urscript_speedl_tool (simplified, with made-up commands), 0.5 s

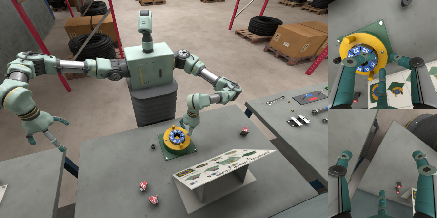R -480 549 347, 0 100 0, 95 0 30, 142, tips 0 -82 147, 71 41 147, -71 41 147. L 146 721 511, -2 100 4, 89 0 46, 41, tips 0 29 147, 25 -14 146, -25 -14 147. Base. Camera 1702, 0 73 69, 100 0 0

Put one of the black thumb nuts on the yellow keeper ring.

right: speedl(in_tool([0.000, 0.001, 0.000, 0.00, 0.00, 0.00]), a=5)
right: rq_move(0)
right: set_thumb([0.000, 0.000, 0.000])
right: set_index([0.000, 0.000, 0.000])
right: set_middle([0.000, 0.000, 0.000])
left: speedl(in_tool([0.148, 0.163, 0.100, -0.01, -0.07, 0.96]), a=5)
left: rq_move(181)
left: set_thumb([0.000, 0.000, 0.000])
left: set_index([0.000, 0.000, 0.000])
left: set_middle([0.000, 0.000, 0.000])
set_base([0.000, 0.000, 0.000])
